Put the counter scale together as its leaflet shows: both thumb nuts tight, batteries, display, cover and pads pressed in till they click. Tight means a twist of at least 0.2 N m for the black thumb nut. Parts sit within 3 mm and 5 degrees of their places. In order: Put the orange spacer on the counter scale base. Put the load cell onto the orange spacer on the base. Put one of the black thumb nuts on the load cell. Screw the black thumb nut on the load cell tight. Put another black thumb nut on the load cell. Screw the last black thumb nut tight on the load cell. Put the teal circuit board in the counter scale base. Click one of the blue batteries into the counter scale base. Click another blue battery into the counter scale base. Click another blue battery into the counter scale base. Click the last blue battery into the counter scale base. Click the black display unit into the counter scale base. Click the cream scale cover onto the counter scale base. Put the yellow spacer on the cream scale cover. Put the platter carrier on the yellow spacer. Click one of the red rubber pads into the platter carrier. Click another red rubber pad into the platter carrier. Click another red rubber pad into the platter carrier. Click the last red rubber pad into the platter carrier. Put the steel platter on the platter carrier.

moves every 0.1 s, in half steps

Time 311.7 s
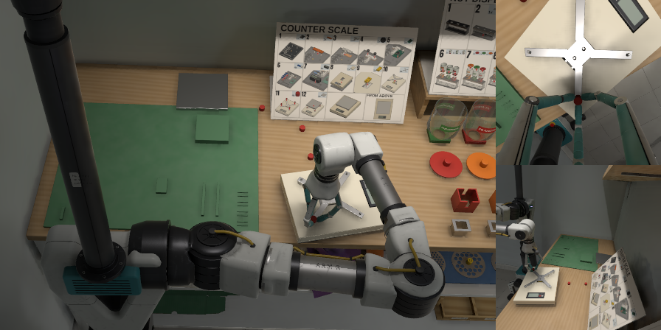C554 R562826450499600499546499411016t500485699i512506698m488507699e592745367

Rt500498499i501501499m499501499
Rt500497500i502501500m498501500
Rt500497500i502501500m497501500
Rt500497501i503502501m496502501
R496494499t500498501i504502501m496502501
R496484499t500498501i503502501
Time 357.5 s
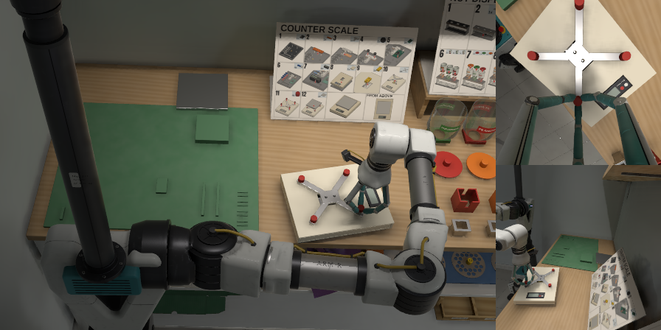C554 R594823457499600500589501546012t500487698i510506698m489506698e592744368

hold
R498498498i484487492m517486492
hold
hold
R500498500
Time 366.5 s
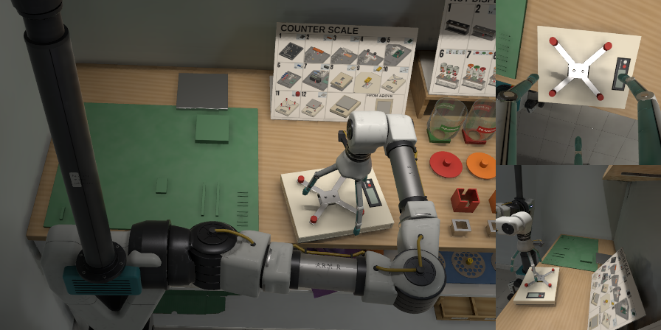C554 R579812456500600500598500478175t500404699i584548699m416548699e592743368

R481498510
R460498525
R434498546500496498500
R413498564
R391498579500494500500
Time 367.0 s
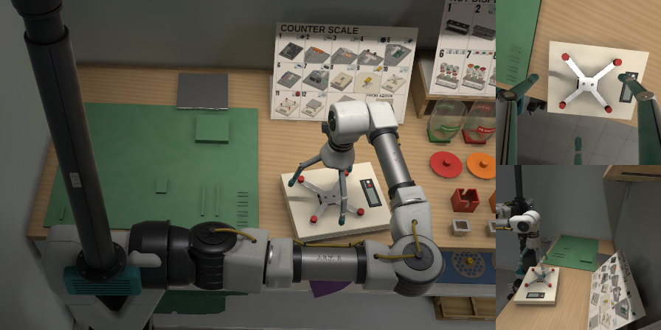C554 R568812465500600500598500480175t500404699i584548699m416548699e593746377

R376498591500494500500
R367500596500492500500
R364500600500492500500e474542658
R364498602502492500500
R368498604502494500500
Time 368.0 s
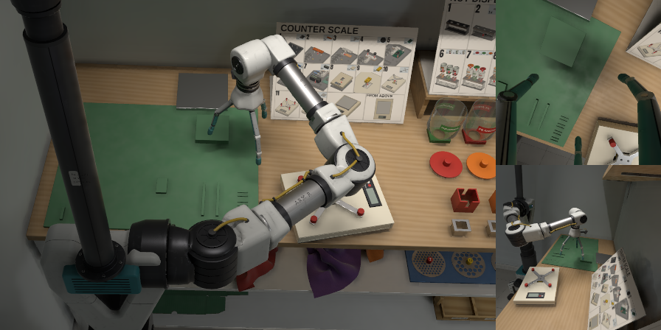C554 R512815511500600499600500491175t500404699i584548699m416548699e571761443

R387508613502492500500
R398506602502494498500
R412506588502494498500
R433504568
R452502548
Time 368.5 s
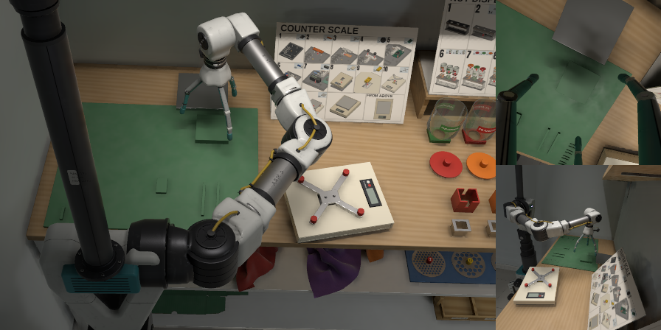C554 R494816530501600499600499495175t500404699i584548699m416548699e549761463

R472500527504498501500
hold
hold
hold
R498496498
hold
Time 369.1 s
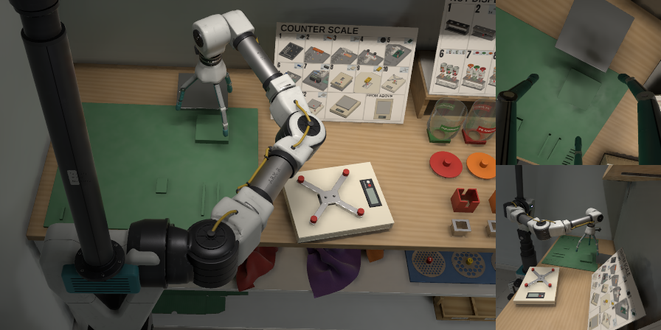C554 R490817534500600500600500496175t500404699i584548699m416548699e545761465

R498494498e500502502
Re501508504
Re503514508
R498496498e505520511
Re504524513
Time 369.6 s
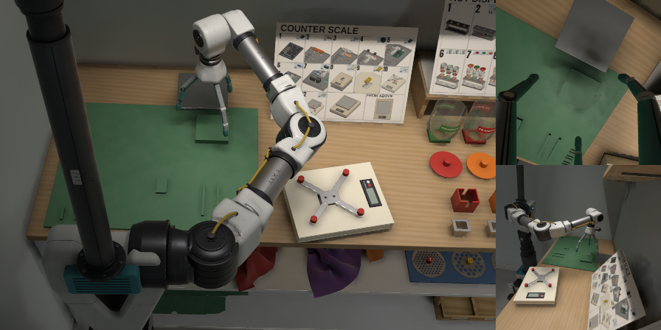C554 R490817534500600500600500496175t500404699i584548699m416548699e546763466

Re504528513
Re504530515
R498494498e506530517
Re506534519
Re505536521
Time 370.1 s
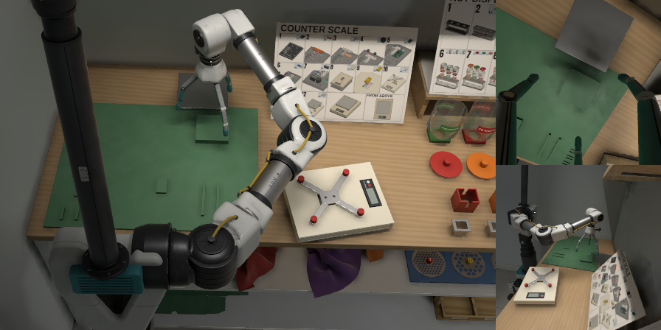C554 R490816534500600500600500496175t500404699i584548699m416548699e547769470

Re505538523
Re505538523
Re503538525
R498498498e503538525
Re503536523
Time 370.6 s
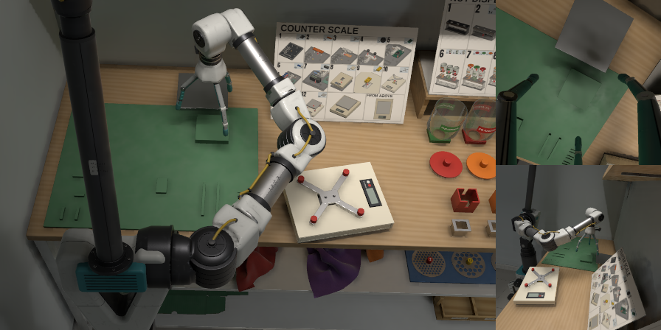C554 R490816534500600501600500496175t500404699i584548699m416548699e548777475

Re503530521
R496498498e504520517
Re504512513
R498500498
R498500498e503506504
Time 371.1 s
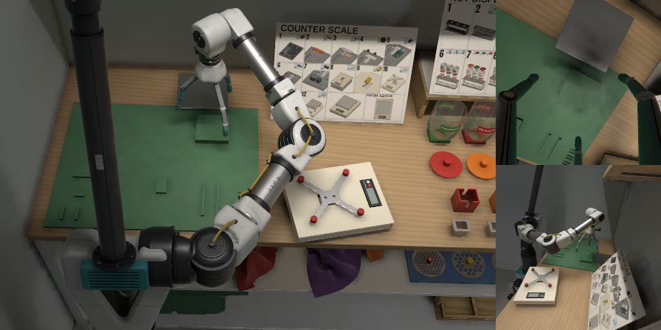C554 R490816534500600500600500496175t500404699i584548699m416548699e549781478

Re504504502
hold
hold
hold
hold
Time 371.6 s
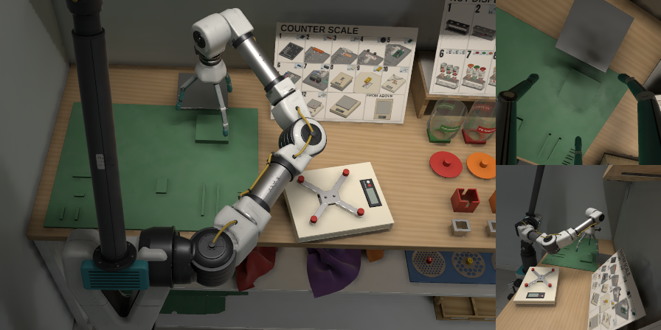C554 R490816534500600500600500496175t500404699i584548699m416548699e550780478

hold
R494506519498500500500t500504500i497498500m503499500e489494507
R487512543498498500500t500506500i495497500m505498500e476482515
R477520574496496499500t500506500m504498500e455464524
R469528599t500506500i496498500m504497500e431456534
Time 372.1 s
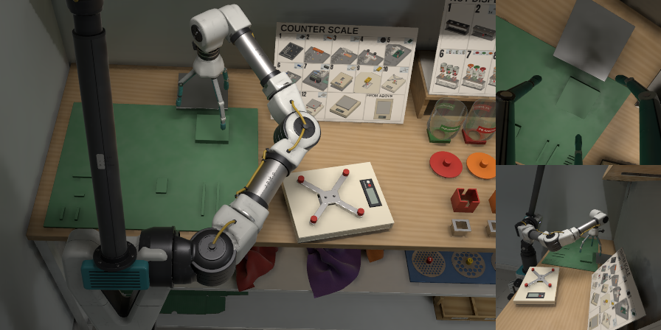C554 R488819542500600498600500497168t500411699i579545700m421546700e546777481

R464532622498496502500i496498500m504497500e401466546
R461536634498494502500t500504501i495497501m505497501
R463538628498494500500t500511502i486492503m513493503
R467534613498494500500t500499500i500500499m500500499
R476526582
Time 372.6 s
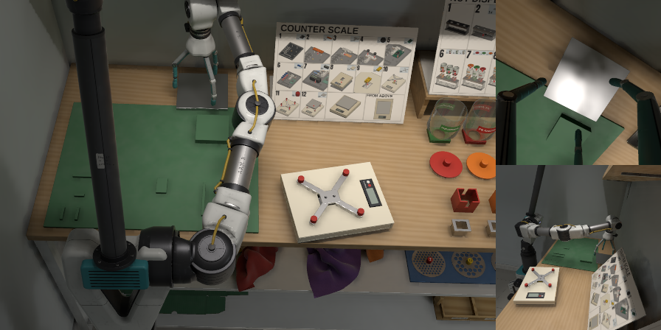C554 R480827569499600494600501501151t500417700i570541701m429541701e518772491

R483522554i507504498
R490518529m498501500
hold
hold
hold
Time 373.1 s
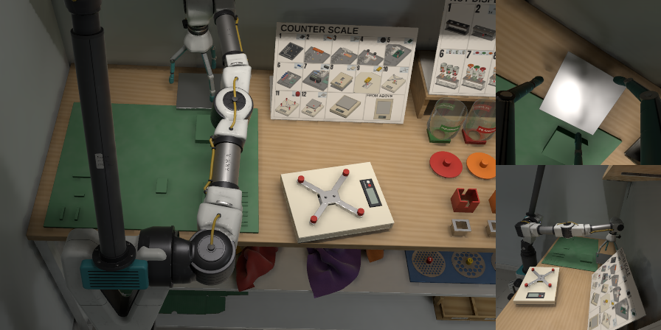C554 R479830575500600495600500502160t500414700i575543699m425543700e505772493

R499498496
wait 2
Rt500499500i504502501m496503500
Ri511506497m489507497
Ri512507497m488507497
Ri512507496m489506496
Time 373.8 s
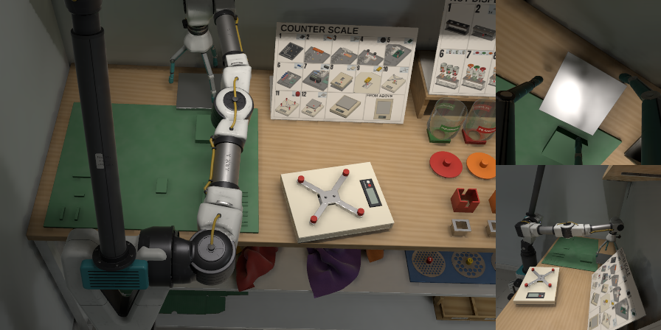C554 R479830575500600495600500502175t500413700i587550697m414550697e505772493

Ri509505497m491505497
Ri507504497m492504497
Rm495503498
hold
hold
R499512492498498500500
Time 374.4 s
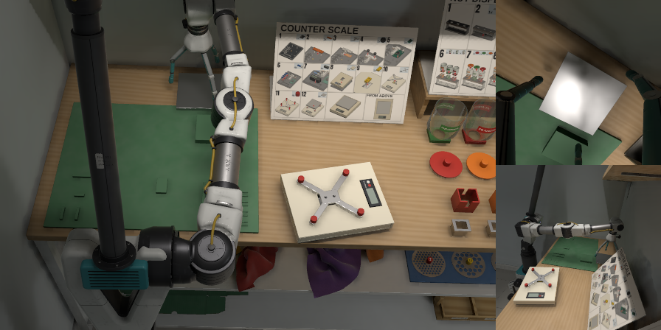C554 R479830575500600495600500502175t500413700i595555694m404555694e505772493

R501526490
R501538490
R501540492500498500500
R499532492
R497522492
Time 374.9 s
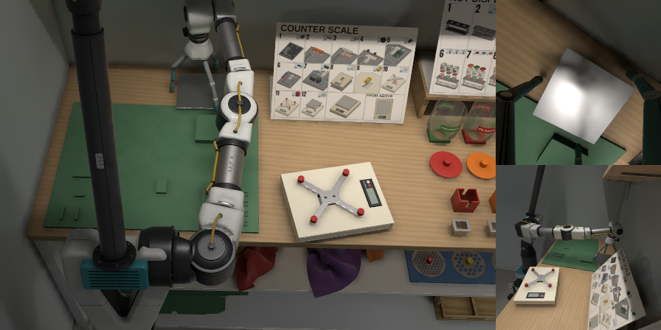C554 R479838574500600494600500503175t500413700i595555694m404555694e508776493

R499512494
hold
hold
hold
Rt500503500i486492506m514491506
Rt500505500i484491506m516490506
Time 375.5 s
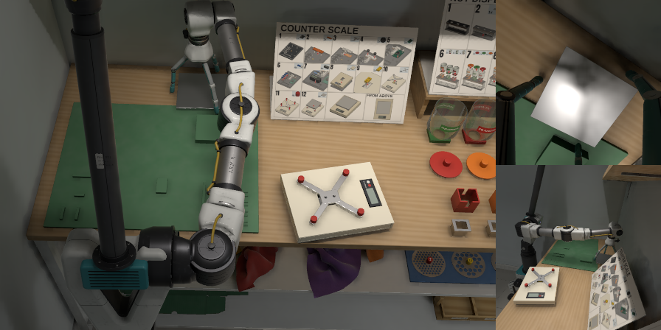C554 R479839574500600494600500503175t500414700i592553695m408553695e509777493

Rt500505500
Rt500505500i496498502m504499502
Rt500505500
Rt500505500m504500502
Rt500505500
Rt500507501i487494505m513494505
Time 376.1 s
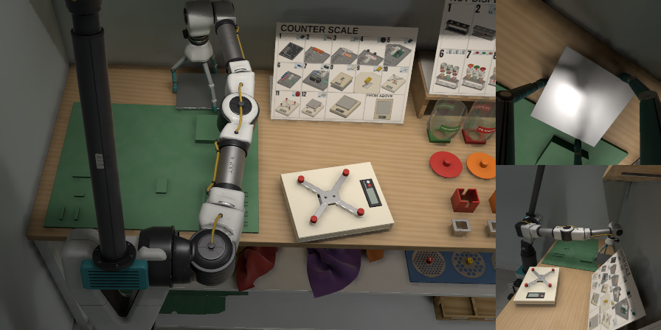C554 R479839574500600494600500503170t500423699i586549698m414548698e509777493

Rt500522502i466481509m534482509
Rt500537501i446470508m554470508
Rt500540499i439469506m561469506
Rt500529499i436475505m565474505
Rt500520499i432478504m568479504
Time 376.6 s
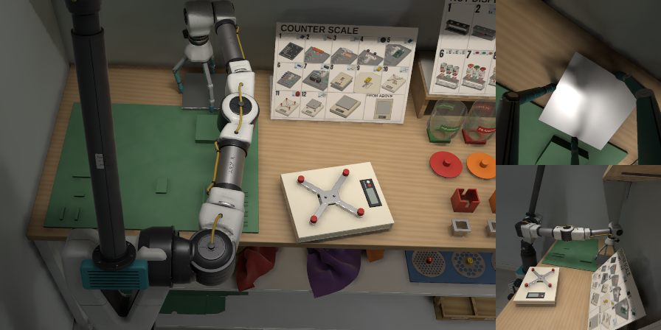C554 R479839574500600494600500503148t500444701i584539700m416538700e509777493

Rt500518499i436483505m566483504
Rt500517500i436484505m565486505
Rt500516500i435485505m565487505
Rt500514500i435486505
Rt500513500i434486505m566487505
Rt500512500i433487505
Rt500510500i433488505m567488505
R499496496t500509500m567489505
R499490496t500508500i432489504m568490504
R499480496t500507500m568490504
R498462498t500506500i431490504m569491504
R496446498500500498500t500504500i430491504
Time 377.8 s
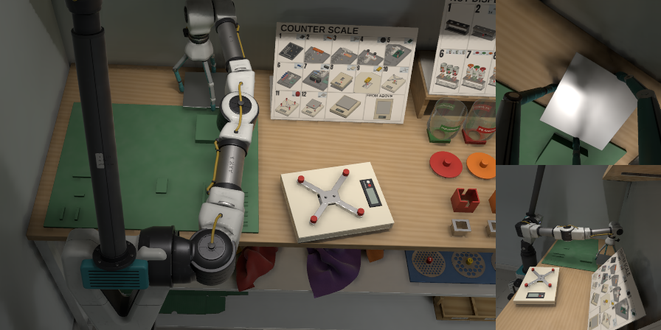C554 R479837574500600494600501503149t500445701i584543700m416543700e508776493

R496438498
R496442498
R499460496
R499478494
hold
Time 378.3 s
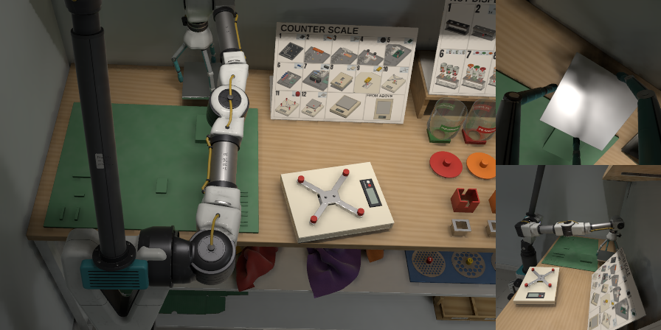C554 R479827575500600494600500503150t500445701i584544699m416543700e502770493

hold
hold
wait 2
R499498492
R499498490
hold
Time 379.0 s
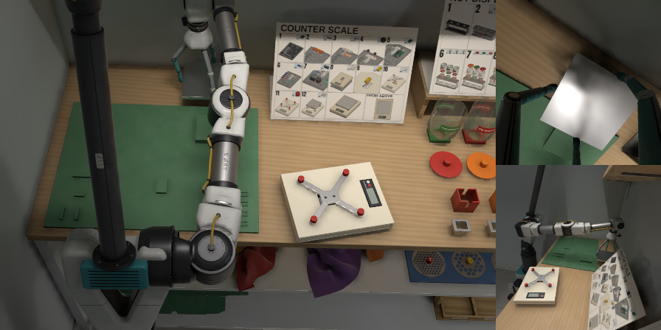C554 R479827574500600494600500503150t500445701i584544699m416543700e503770493

hold
R499496492
hold
hold
R501490478
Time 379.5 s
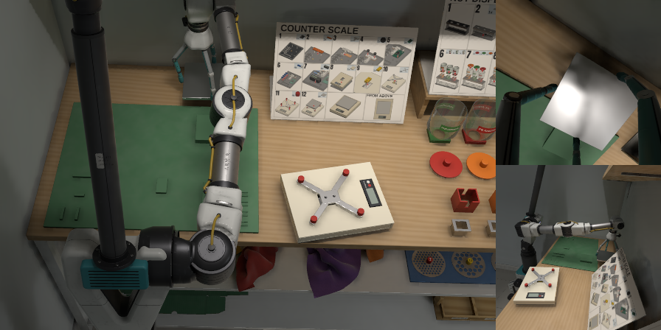C554 R479827574500600494600500503150t500445701i584544699m416543700e504770493

R505482458
R514474435
R522470422
R527470413
R531470411500498500500e599500466
